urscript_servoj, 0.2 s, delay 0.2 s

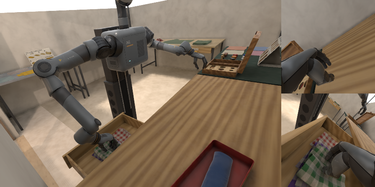R joints -38 80 -16 105 119 -44 -114, 179 -419 720, 1 -1 -100, 9 100 -1, 22, tips 17 27 123, 25 65 125, 6 66 124, -14 65 121. L joints -47 58 20 132 32 -39 38, 410 472 963, 21 3 -98, -96 -19 -21, 28, tips 17 -25 124, 26 -69 125, 6 -69 125, -15 -69 121. Torso joints 709. Base. Camera 749 -716 1379, -58 66 -47, 78 61 -11
servoj([-0.6687, 1.3879, -0.2783, 1.8376, 2.0762, -0.7684, -1.9860]) # right
rq_move(197) # right
set_thumb([0.017, 0.027, 0.123]) # right
set_index([0.025, 0.065, 0.125]) # right
set_middle([0.006, 0.066, 0.124]) # right
set_ring([-0.014, 0.065, 0.121]) # right
servoj([-0.8277, 1.0137, 0.3555, 2.2998, 0.5554, -0.6820, 0.6620]) # left
rq_move(181) # left
set_thumb([0.017, -0.025, 0.124]) # left
set_index([0.026, -0.069, 0.125]) # left
set_middle([0.006, -0.069, 0.125]) # left
set_ring([-0.015, -0.069, 0.121]) # left
set_torso([0.709])
set_base([0.000, 0.000, 0.0000])

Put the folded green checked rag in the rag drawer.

servoj([-0.6611, 1.3740, -0.2663, 1.8036, 2.0985, -0.8107, -2.0117]) # right
rq_move(230) # right
set_thumb([0.017, 0.036, 0.121]) # right
set_index([0.025, 0.059, 0.123]) # right
set_middle([0.006, 0.064, 0.124]) # right
set_ring([-0.014, 0.060, 0.121]) # right
set_index([0.025, -0.069, 0.125]) # left
set_ring([-0.015, -0.070, 0.121]) # left
set_base([0.000, 0.000, -0.0002])
